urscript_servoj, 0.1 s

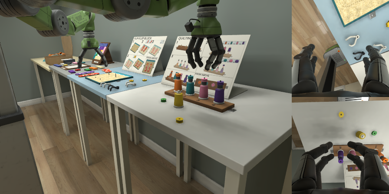R joints 3 -28 95 40 54 -140 -37, 473 -216 183, -1 1 -100, 4 100 1, 37, tips 19 -27 147, 18 26 147, -18 26 146, -18 -26 147. L joints 41 -34 89 49 132 132 -120, 361 442 135, 0 0 -100, 86 -52 0, 126, tips 18 74 147, 18 -74 147, -18 -74 147, -18 74 147. Torso joints 826. Base. Camera -92 -604 297, 59 74 -32, 77 -63 -5
servoj([0.0527, -0.4805, 1.6658, 0.7065, 0.9424, -2.4349, -0.6426]) # right
rq_move(180) # right
set_thumb([0.019, -0.027, 0.147]) # right
set_index([0.018, 0.026, 0.147]) # right
set_middle([-0.018, 0.026, 0.146]) # right
set_ring([-0.018, -0.026, 0.147]) # right
servoj([0.7175, -0.5880, 1.5574, 0.8516, 2.3026, 2.2955, -2.0990]) # left
rq_move(0) # left
set_thumb([0.018, 0.074, 0.147]) # left
set_index([0.018, -0.074, 0.147]) # left
set_middle([-0.018, -0.074, 0.147]) # left
set_ring([-0.018, 0.074, 0.147]) # left
set_torso([0.826])
set_base([0.000, 0.000, 0.0000])

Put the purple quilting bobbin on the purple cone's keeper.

servoj([0.0512, -0.4866, 1.6666, 0.7103, 0.9415, -2.4334, -0.6421]) # right
set_thumb([0.019, -0.026, 0.147]) # right
set_index([0.018, 0.027, 0.147]) # right
servoj([0.7168, -0.5861, 1.5564, 0.8504, 2.3024, 2.2954, -2.0982]) # left
set_base([0.000, 0.000, 0.0002])
